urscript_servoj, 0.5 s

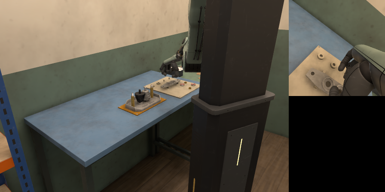R joints 31 25 74 31 -78 -55, 652 -214 68, -1 2 -100, 92 40 0, 28, tips 22 24 129, 22 89 130, 8 52 89, -13 49 80. Torso joints 778. Base. Camera -642 552 593, 83 -37 -40, -42 -91 -2
servoj([0.5459, 0.4382, 1.2873, 0.5375, -1.3691, -0.9652])
rq_move(194)
set_thumb([0.022, 0.024, 0.129])
set_index([0.022, 0.089, 0.130])
set_middle([0.008, 0.052, 0.089])
set_ring([-0.013, 0.049, 0.080])
set_torso([0.778])
set_base([0.000, 0.000, 0.0000])

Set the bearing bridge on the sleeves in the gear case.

servoj([0.5616, 0.4886, 1.1240, 0.5472, -1.2569, -1.0338])
set_base([0.000, 0.000, -0.0006])
